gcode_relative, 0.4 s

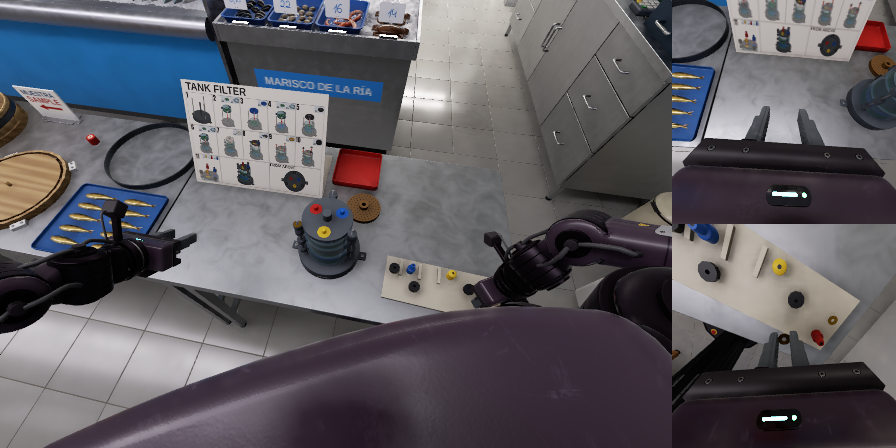R 196 -392 82, 0 0 -100, 4 -100 0, 16. L 495 216 188, 63 -33 -70, -47 -88 0, 40. Base. Head -17 58. Camera 118 -21 714, 50 -15 -85, -29 -96 0

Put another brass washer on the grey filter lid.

T1 G91 G1 X52.1 Y40.6 Z58.3 A-0.2 B0.2 C8.3 S8.7
T2 G91 G1 X0.3 Y0.3 Z-0.2
